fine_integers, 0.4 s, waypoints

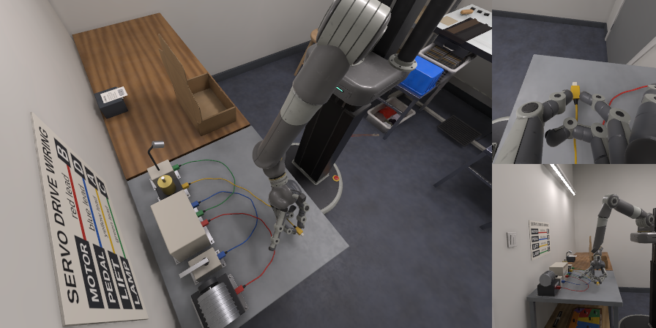R 496 311 872, 4 71 -71, 100 -5 2, 11, tips 0 -14 175, 30 125 157, 0 20 177, -30 -25 119. Camera 800 399 1669, -33 -42 -84, -80 61 1
49588,31073,87204,-18058,-17353,-7623,1094,0,-1408,17523,3034,12517,15656,0,2016,17722,-3034,-2517,11932

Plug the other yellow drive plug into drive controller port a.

53695,27053,88521,-22177,-13803,-9552,0,0,210,16767,3034,12756,15376,0,41,16991,-3034,-2522,11912
